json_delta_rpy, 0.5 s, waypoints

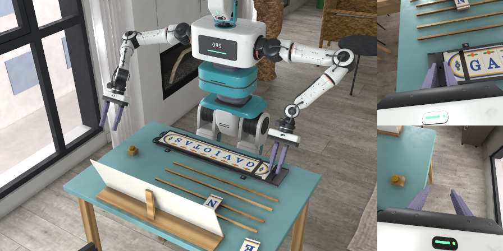R 517 -401 79, 56 -1 -83, 0 -100 1, 70. L 386 413 36, 56 0 -83, -1 -100 -1, 23. Base. Camera 1783 928 1168, -71 -48 -52, -54 84 -4

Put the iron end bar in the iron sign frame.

{"right": {"position": {"x": -0.3, "y": -0.1, "z": 0.0}}, "left": {"position": {"x": 0.2, "y": -18.9, "z": -2.0}, "rotation": {"roll": -0.1, "pitch": -0.2, "yaw": -0.3}, "grip": 0.11}, "base": {"forward": 0.8, "left": 0.0, "turn_left": 0.0}}
